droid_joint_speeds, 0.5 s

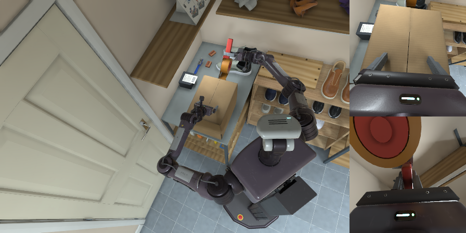R joints 52 42 -40 39 -25 39 79, 776 -382 1197, 85 53 -3, -42 70 58, 22. L joints 69 32 -81 94 -40 -13 -103, 571 -60 1129, 37 -62 -69, -86 -52 0, 110. Torso joints 930. Base. Camera -26 257 2394, 47 -7 -88, -54 -81 -23

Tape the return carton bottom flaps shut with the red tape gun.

[-0.13, 0.09, 0.12, 0.30, 0.01, -0.17, 0.03, 1.00, 0.00, 0.01, 0.00, 0.01, 0.00, 0.00, 0.00, 0.00, 0.000, 0.000, 0.000, 0.000]
